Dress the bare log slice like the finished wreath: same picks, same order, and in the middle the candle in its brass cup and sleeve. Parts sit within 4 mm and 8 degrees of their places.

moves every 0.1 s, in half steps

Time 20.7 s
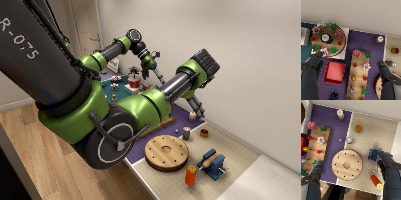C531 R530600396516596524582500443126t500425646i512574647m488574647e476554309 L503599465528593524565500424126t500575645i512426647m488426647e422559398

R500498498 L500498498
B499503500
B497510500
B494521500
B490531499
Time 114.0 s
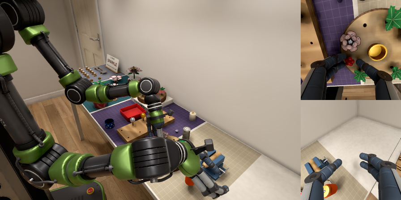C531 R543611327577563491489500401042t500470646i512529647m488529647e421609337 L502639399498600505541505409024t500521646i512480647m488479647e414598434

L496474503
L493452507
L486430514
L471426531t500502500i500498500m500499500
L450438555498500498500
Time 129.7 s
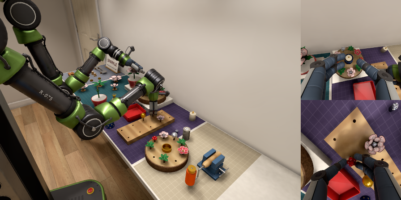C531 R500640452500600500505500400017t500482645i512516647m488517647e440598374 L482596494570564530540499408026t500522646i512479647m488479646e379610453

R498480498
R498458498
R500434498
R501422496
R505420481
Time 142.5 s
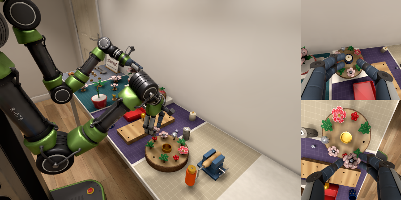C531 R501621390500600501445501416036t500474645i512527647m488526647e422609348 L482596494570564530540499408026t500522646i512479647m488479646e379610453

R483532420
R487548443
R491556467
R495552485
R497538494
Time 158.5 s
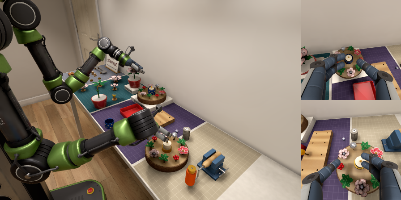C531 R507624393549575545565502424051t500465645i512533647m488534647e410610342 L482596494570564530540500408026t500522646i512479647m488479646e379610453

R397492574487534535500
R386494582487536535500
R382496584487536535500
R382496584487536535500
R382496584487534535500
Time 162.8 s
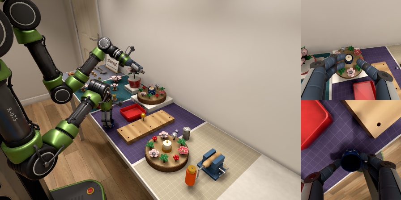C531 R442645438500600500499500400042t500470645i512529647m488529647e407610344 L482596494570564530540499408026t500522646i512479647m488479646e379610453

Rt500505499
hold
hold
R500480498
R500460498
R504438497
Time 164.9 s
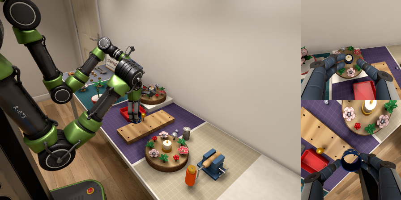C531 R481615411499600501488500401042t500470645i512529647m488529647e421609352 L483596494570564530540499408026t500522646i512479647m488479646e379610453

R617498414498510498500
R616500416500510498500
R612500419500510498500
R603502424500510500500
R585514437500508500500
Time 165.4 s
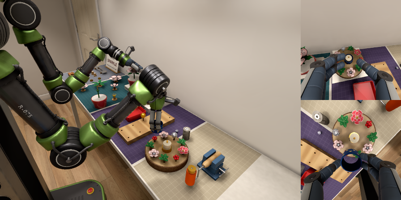C531 R506616393499600500480500402042t500470645i512529647m488529647e433606351 L483596494570564530540499408026t500522646i512479647m488479646e379610453

R561528453500506500500
R536540472
R516542485
R505532493
hold
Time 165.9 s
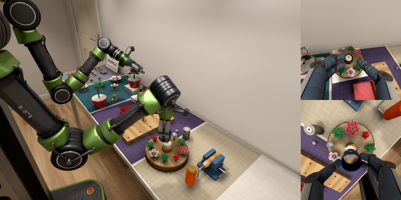C531 R512623389499600500479500402042t500470645i512529647m488529647e435606350 L482596494570564530540500408026t500522646i512479647m488479646e379610453

hold
R498502498500500498500
hold
hold
R498498500
hold
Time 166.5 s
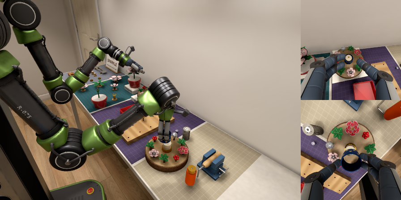C531 R512623388500600500479500402042t500470645i512529647m488529647e434606350 L483596494570564530540500408026t500522646i512479647m488479646e379610453

hold
hold
R508512499498500498500
R516526497497500494500
R516542497
R508550499
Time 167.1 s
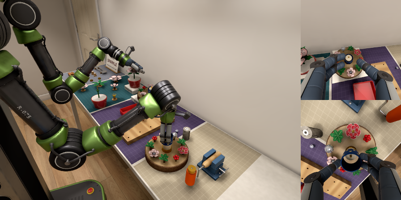C531 R514627388502600499479499402042t500470645i512529647m488529647e434606350 L483596494570564530540500408026t500522646i512479647m488479646e379610453

R502546500
R500536500
R498528498
R498522498
R498522498
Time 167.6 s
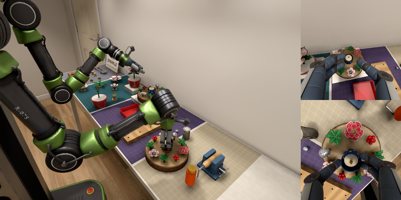C531 R515635388502600499479499402042t500470645i512529647m488529647e431607349 L483596494570564530540500408026t500522646i512479647m488479646e379610453

R500524498
R500518500
hold
hold
R498500498
hold
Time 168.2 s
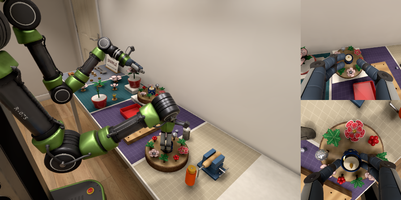C531 R515638388502600499479499402042t500470645i512529647m488529647e430607349 L483596494570564530540500408026t500522646i512479647m488479646e379610453

hold
Rt500503500i500497500m500498500
Rt500499500i500499500m500499500
Rt500499500i500502500m500502500
Rt500497500i500503500m500503500
Rt500497500i500504500m500504500
hold
Rt500499500
hold
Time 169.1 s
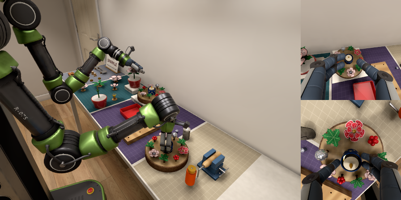C531 R515638388502600499479499402050t500466645i512533647m488533647e430607349 L483596494570564530540500408026t500522646i512479647m488479646e379610453

R498488500
R498470500
R496446501
R494424503
R487420506501496496500t500492500i500508500m500508500
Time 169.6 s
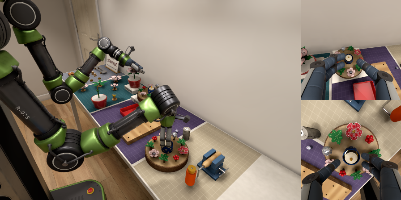C531 R514629389503600499479500402051t500465645i512533647m488533647e432607349 L483596494570564530540500408026t500522646i512479647m488479646e379610453

R479432510502490489500t500485500i500515500m500515500
R470450513505480483500
R462466516506472477500i500508499
R457476519507468470500
R453480522509466468500
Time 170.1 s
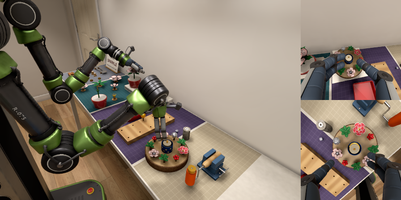C531 R509621392517599504494505400079t500451645i512547647m488548647e428608349 L482596494570564530540500408026t500522646i512479647m488479646e379610453

R451482524509464468500
R449482525509462468500
R449482525509464468500
R449484525509464468500
R449484525509464468500
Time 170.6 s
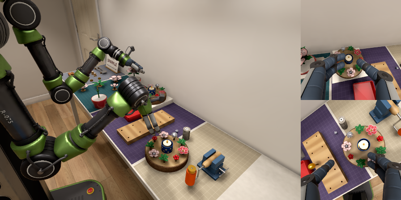C531 R499617397535592516521509403079t500451645i512548646m488548647e414610345 L483596494570564530540500408026t500522646i512479647m488479646e379610453

R449484525509464468500
R449484525509464468500
R449484525509464466500
R449484525511462466500
R449484525509462468500
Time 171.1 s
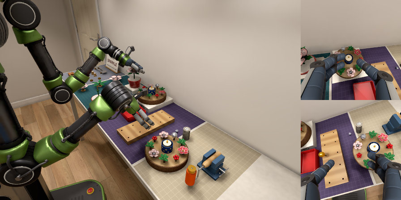C531 R491614402548582530544507410079t500451645i512548646m488548647e402610340 L482596494570564530540500408026t500522646i512479647m488479646e379610453

R451484524509464468500
R455484524509466470500
R461486521508470474500
R468490515507476479500
R477494510504484485500
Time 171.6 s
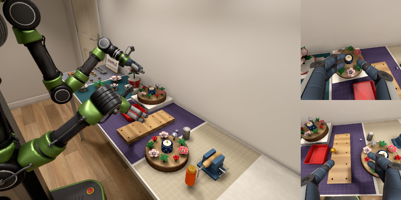C531 R483611407555570546563501423079t500451645i512548646m488548647e392609335 L482596494570564530540500408026t500522646i512479647m488479646e379610453

hold
hold
hold
R498498498
hold
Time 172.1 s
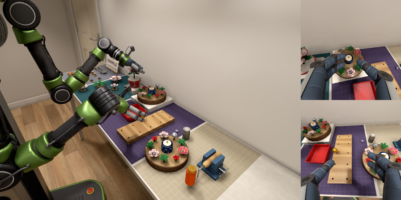C531 R481611408555568549566500425079t500451645i512548646m488548647e391609334 L483596494570564530540500408026t500522646i512479647m488479646e379610453

hold
hold
hold
hold
hold
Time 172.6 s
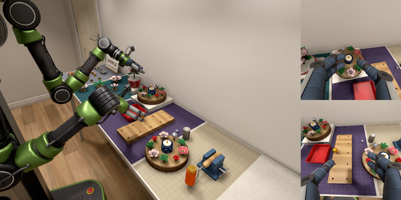C531 R481611408555568549566500425079t500451645i512548646m488548647e391609334 L483596494570564530540500408026t500522646i512479647m488479646e379610453

done
